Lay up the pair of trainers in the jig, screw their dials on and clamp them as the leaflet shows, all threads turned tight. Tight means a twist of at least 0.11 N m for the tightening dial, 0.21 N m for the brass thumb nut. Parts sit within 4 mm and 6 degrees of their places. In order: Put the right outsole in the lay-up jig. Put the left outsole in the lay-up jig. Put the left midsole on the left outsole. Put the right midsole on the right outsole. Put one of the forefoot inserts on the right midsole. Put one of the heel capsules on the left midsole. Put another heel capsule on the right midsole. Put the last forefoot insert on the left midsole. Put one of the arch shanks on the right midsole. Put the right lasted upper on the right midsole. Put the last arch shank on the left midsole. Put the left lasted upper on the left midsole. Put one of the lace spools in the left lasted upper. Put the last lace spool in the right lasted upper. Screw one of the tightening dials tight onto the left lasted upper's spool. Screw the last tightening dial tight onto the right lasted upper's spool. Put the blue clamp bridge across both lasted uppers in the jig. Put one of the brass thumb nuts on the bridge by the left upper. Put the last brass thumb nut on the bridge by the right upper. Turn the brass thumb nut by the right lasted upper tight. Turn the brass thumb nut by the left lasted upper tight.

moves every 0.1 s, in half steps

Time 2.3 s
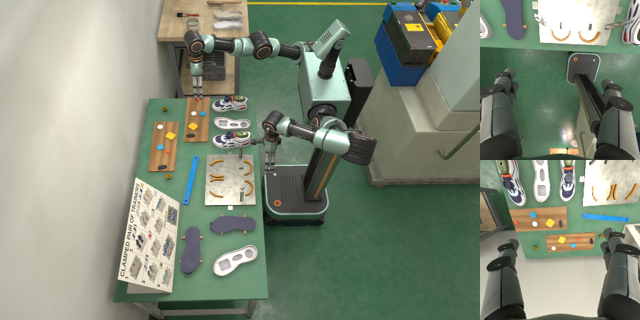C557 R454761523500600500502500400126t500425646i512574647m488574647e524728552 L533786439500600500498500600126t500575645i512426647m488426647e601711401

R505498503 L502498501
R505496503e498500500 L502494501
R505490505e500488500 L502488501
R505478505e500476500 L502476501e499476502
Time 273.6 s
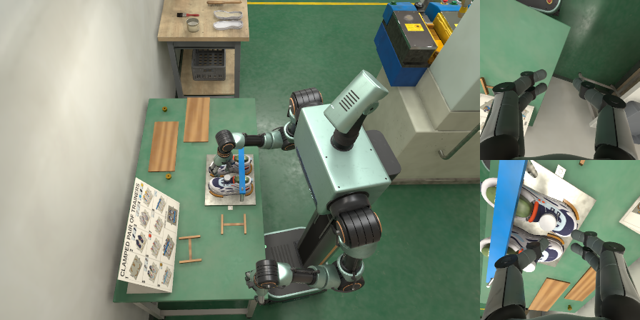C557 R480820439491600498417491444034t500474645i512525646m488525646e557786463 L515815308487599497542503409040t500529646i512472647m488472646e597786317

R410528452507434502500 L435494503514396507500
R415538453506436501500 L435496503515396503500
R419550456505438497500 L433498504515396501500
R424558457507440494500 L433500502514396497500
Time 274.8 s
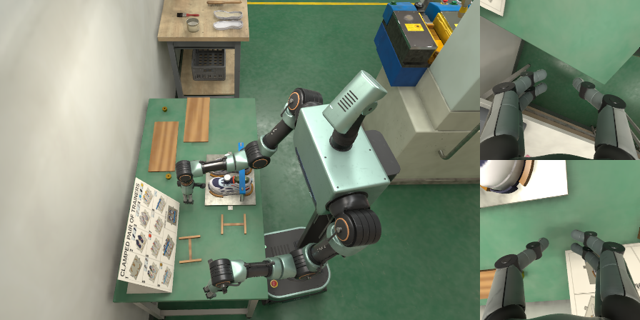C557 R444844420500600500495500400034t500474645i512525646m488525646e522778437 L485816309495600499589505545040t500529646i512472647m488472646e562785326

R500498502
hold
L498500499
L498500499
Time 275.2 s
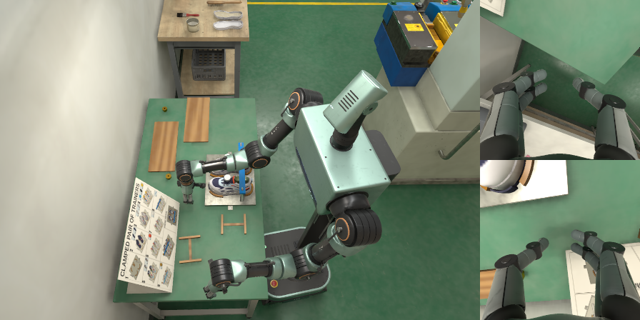C557 R444844420500600500495500400034t500474645i512525646m488525646e522778437 L485816309495600499589505545040t500529646i512472647m488472646e562785325

hold
hold
hold
L502500501
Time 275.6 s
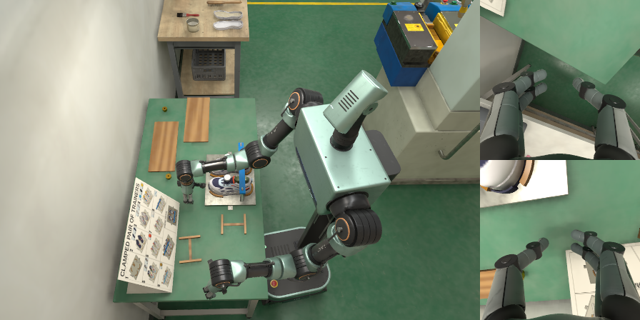C557 R444844420500600500495500400034t500474645i512525646m488525646e522778437 L485816309495600499589505545040t500529646i512472647m488472646e561784325

B501498500
B502493499
B505486497
B507478496
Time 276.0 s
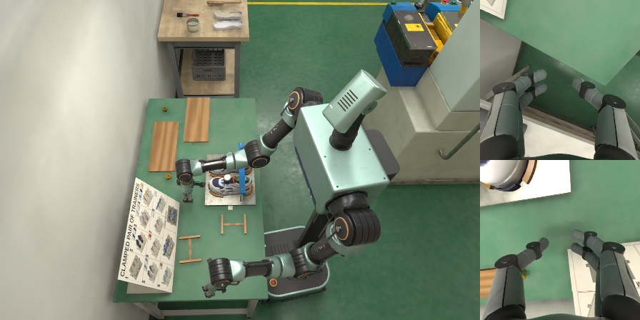C557 R443843422500600501494501400034t500474645i512525646m488525646e521778440 L484817311495600499589505545040t500529646i512472647m488472646e560784328

B510470495
L498496509 B512462494
B515455492
B517451491
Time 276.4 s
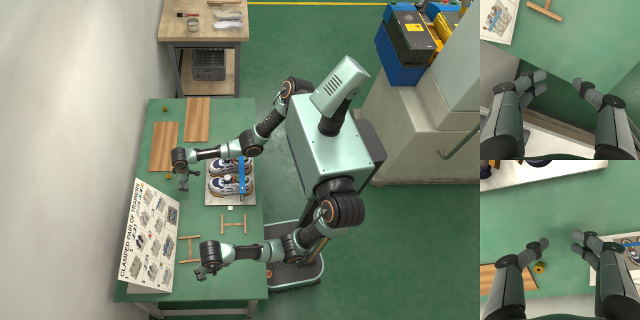C557 R437844436500600500493500400034t500474645i512525646m488525646e514778455 L476816325495600499590505544040t500529646i512472647m488472646e551784342

B518446490
B520440489
B521436489
B522432488
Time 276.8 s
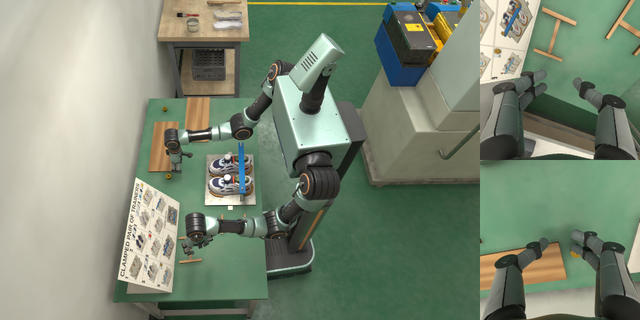C557 R425843466500600500490500401034t500474645i512525646m488525646e503778479 L459816353495600500591505540040t500529646i512472647m488472646e536784366

B522432488
B523430487
B524428487
B523430488
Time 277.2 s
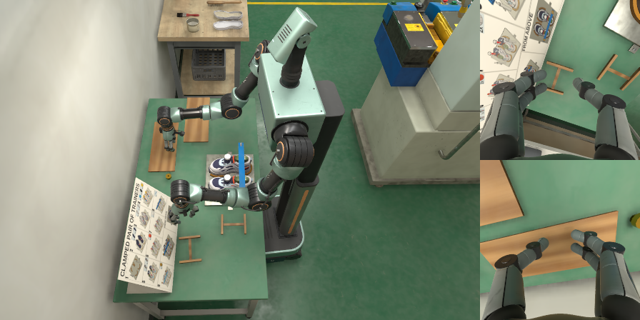C557 R412844499500600500486500401034t500474645i512525646m488525646e491778509 L443816385495600499593505537040t500529646i512472647m488472646e520784394

B522431488
B522433488
B520437489
B520439489
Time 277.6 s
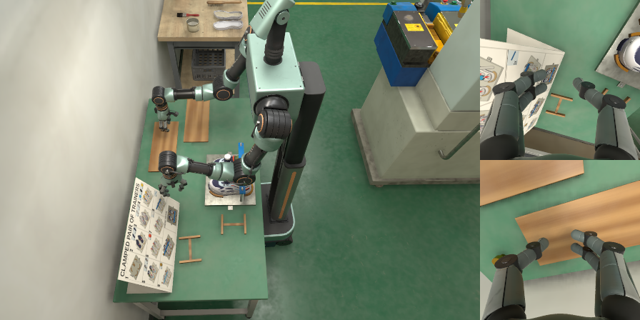C557 R401844531500600500483500402034t500474645i512525646m488525646e481778538 L428816416495600499594505534040t500529646i512472647m488472646e506784423

B518446490
B516451491
B514456492
B512463494
